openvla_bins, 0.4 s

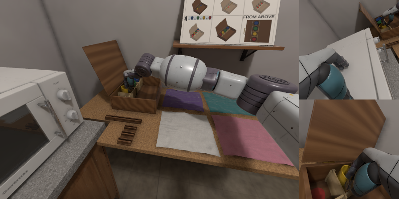R -131 -69 756, -17 72 67, -51 -65 57, 1, tips 22 51 152, 30 70 154, 6 75 153. L -487 18 191, 0 85 52, 20 51 -84, 119, tips 21 14 152, 30 -130 154, 6 -130 154. Base. Head -12 31. Camera 1328, 0 -85 -52

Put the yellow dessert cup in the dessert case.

128 132 130 128 128 128 0 127 128 129 127 127 128 128 128 129 128 128 128 128 128 128 255 128 128 128 128 128 128 128 128 128 128 128 128 128 128
